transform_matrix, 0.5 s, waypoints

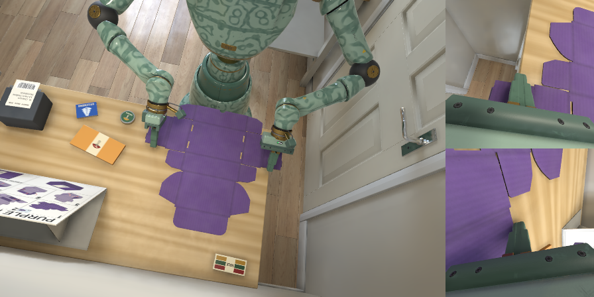R 576 -167 16, 66 4 -75, 75 4 66, 0. L 557 249 16, 69 4 -73, 6 -100 0, 0. Base. Camera 933 38 948, -40 3 -92, -21 97 13
right matrix: -0.051 0.748 0.662 0.576 0.999 0.036 0.037 -0.167 0.004 0.663 -0.749 0.016; gripper: 0.000
left matrix: 0.726 0.056 0.686 0.557 0.041 -0.998 0.038 0.249 0.687 0.000 -0.727 0.016; gripper: 0.000
base: 0.000 0.000 0.000

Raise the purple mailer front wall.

right matrix: -0.050 0.754 0.654 0.563 0.999 0.035 0.036 -0.167 0.004 0.655 -0.755 0.017
left matrix: 0.739 0.055 0.672 0.542 0.041 -0.999 0.037 0.249 0.673 0.000 -0.740 0.018; gripper: 0.001
